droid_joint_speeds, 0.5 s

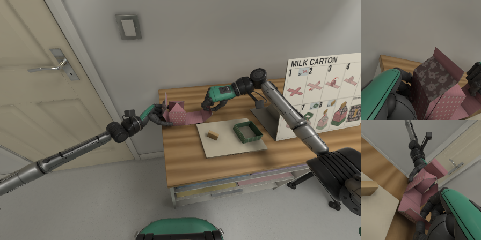R joints 50 34 -32 77 98 -80 -77, 554 -135 47, 13 32 -94, -8 95 31, 0, tips 18 37 106, 19 50 107, 7 45 63, -10 42 57, -22 41 51. L joints 43 49 -63 101 56 -3 66, 540 28 31, 9 -91 -40, -99 -3 -16, 45, tips 15 -7 124, 15 -91 126, 7 -43 70, -10 -41 62, -21 -40 56. Torso joints 240. Base. Head -2 41. Camera 140 -3 450, 67 -2 -74, -3 -100 0

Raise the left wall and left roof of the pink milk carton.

[0.01, -0.10, 0.02, -0.18, 0.11, -0.07, -0.05, 1.00, 0.000, 0.000, 0.000, 0.000, 0.000, 0.000, 0.000, 0.000, 0.000, 0.000, 0.000, 0.000, 0.000, 0.000, 0.000, 0.00, 0.00, 0.00, 0.00, 0.00, 0.00, 0.00, 0.55, 0.000, 0.000, 0.000, 0.000, 0.000, 0.000, 0.000, 0.000, 0.000, 0.000, 0.000, 0.000, 0.000, 0.000, 0.000, 0.000, 0.000, 0.000, 0.000, 0.00, 0.00]
